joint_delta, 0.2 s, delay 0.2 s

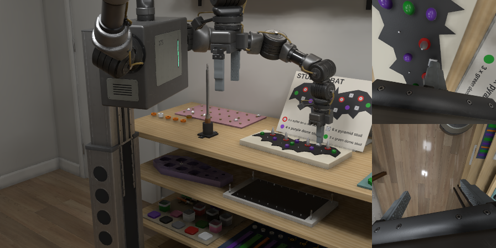R joints -27 142 34 98 -77 44 131, 475 -417 451, 0 0 -100, 0 100 0, 110. L joints 84 33 -111 59 -66 8 96, 614 389 54, 1 0 -100, 39 92 0, 0. Torso joints 782. Base. Camera 804 -1465 679, -37 88 -29, 92 38 -2

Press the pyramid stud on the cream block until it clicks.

R499502500498500501499500 L499499501499499500499501 B500500500
